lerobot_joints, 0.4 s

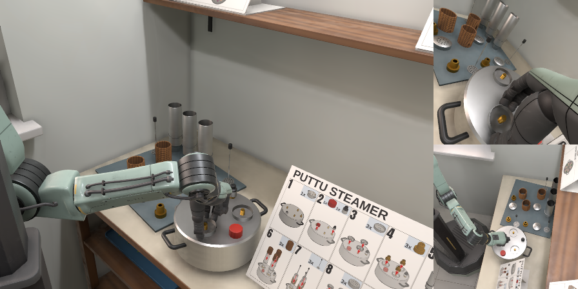R joints 111 10 93 35 -89 -66, 31 -481 119, 1 1 -100, 76 -65 0, 52, tips 19 18 149, 31 89 151, 8 89 150, -13 51 68. Torso joints 827. Base. Camera -641 -213 752, 80 -35 -49, -38 -92 3
{"j1.pos": 110.7, "j2.pos": 9.7, "j3.pos": 93.4, "j4.pos": 35.0, "j5.pos": -89.4, "j6.pos": -66.0, "grip.pos": 45, "thumb_x.pos": 19.3, "thumb_y.pos": 17.6, "thumb_z.pos": 148.9, "index_x.pos": 30.8, "index_y.pos": 88.6, "index_z.pos": 150.8, "middle_x.pos": 8.1, "middle_y.pos": 88.9, "middle_z.pos": 150.0, "ring_x.pos": -13.5, "ring_y.pos": 50.8, "ring_z.pos": 68.1, "t1.pos": 827.3, "forward.pos": 0.0, "left.pos": 0.0, "turn_left.pos": 0.0}

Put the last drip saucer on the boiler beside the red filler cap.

{"j1.pos": 110.7, "j2.pos": 9.8, "j3.pos": 94.5, "j4.pos": 35.0, "j5.pos": -90.5, "j6.pos": -65.3, "grip.pos": 61, "thumb_x.pos": 19.3, "thumb_y.pos": 8.1, "thumb_z.pos": 148.8, "index_x.pos": 30.8, "index_y.pos": 102.1, "index_z.pos": 149.6, "middle_x.pos": 8.1, "middle_y.pos": 101.5, "middle_z.pos": 149.9, "ring_x.pos": -13.5, "ring_y.pos": 48.8, "ring_z.pos": 73.1, "t1.pos": 827.2, "forward.pos": 0.0, "left.pos": 0.0, "turn_left.pos": 0.0}
